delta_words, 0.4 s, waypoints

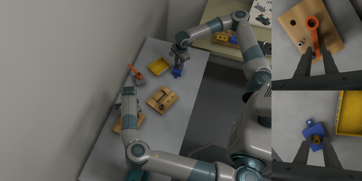R 203 1305 963, 0 100 0, -55 0 84, 31. L -99 1304 612, 0 100 0, -62 0 78, 26. Camera 1370, -5 86 51, 100 6 0

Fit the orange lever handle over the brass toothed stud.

R right 0 tipaway 0 L down 25 tipaway 0
